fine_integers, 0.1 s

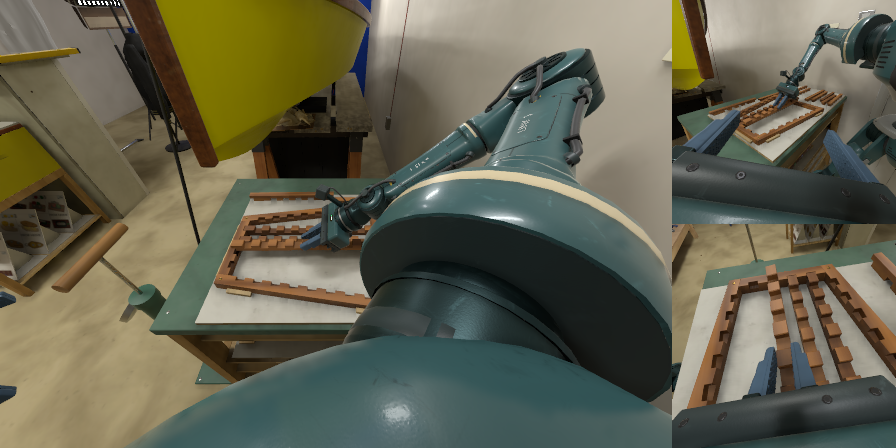R 369 -326 70, 64 41 -65, 60 -79 10, 19. L 446 97 216, -25 -97 -7, -94 26 -21, 110. Base. Head -53 43. Camera 79 -66 493, 44 -58 -69, -80 -60 0
36924,-32647,7018,-25378,-9203,-12207,1918,44598,9691,21632,9365,-15083,11467,11000,0,0,0,-9256,7582

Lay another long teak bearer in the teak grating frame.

36926,-32666,6942,-25413,-9169,-12212,17,44592,9711,21637,9361,-15081,11469,11000,-1,0,0,-9252,7582
